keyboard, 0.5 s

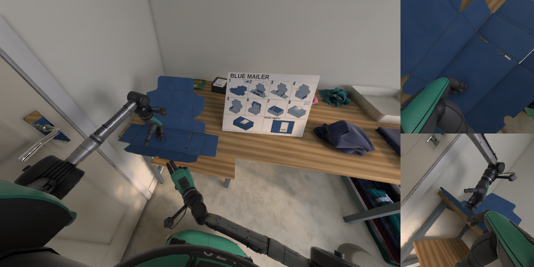R -128 576 273, -33 75 57, -39 -66 64, 96, tips 15 -12 123, 24 104 125, 7 101 126, -10 40 66, -22 39 60. L -235 502 415, -21 84 -51, -30 -55 -78, 96, tips 16 12 123, 21 -107 124, 4 -104 125, -12 -107 121, -28 -103 103. Base. Head 12 42. Camera 1329, -1 74 68, 100 2 0

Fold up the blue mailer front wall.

R> d1 r33 w36 i4 e8 j2 x1 middle -2 5 -1 L> index 1 4 1 middle 0 -2 -1
